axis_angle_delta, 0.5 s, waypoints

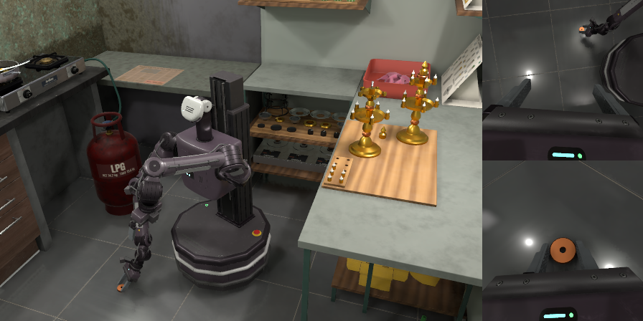R 488 -266 21, 64 -22 -74, -32 -95 1, 47. L 569 206 715, 6 -35 -93, -99 -17 0, 110. Base. Camera 1240 1378 1763, -62 -60 -51, -68 73 -4

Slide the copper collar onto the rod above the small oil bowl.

right position: -0.5 -0.5 5.3; rotation: -0.52 -0.78 -0.33 0.1; gripper: 3.7
left position: 0.0 -0.1 0.0; rotation: 0.81 0.58 0.07 0.3
base: 0.0 0.0 0.0
